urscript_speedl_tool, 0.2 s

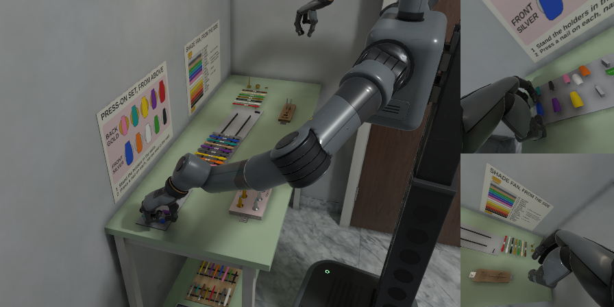R 294 438 1565, 1 100 0, -75 0 66, 22, tips 17 28 124, 25 66 125, 6 66 124, -13 40 66. L -204 775 847, 1 100 0, 100 -1 -3, 13, tips 17 -26 108, 26 -67 109, 6 -44 75, -13 -40 67. Base. Camera 790, 0 54 84, 100 0 0

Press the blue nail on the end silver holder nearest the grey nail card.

speedl(in_tool([0.000, 0.000, 0.000, 0.00, 0.00, 0.00]), a=5) # right
rq_move(197) # right
set_thumb([0.000, 0.000, 0.000]) # right
set_index([0.000, 0.000, 0.000]) # right
set_middle([0.000, 0.000, 0.000]) # right
set_ring([0.000, 0.000, 0.000]) # right
speedl(in_tool([0.000, 0.000, 0.000, 0.00, 0.00, 0.00]), a=5) # left
rq_move(220) # left
set_thumb([0.000, 0.006, 0.000]) # left
set_index([-0.001, -0.007, 0.004]) # left
set_middle([0.000, 0.000, -0.008]) # left
set_ring([0.000, 0.002, -0.008]) # left
set_base([0.000, 0.000, 0.00])
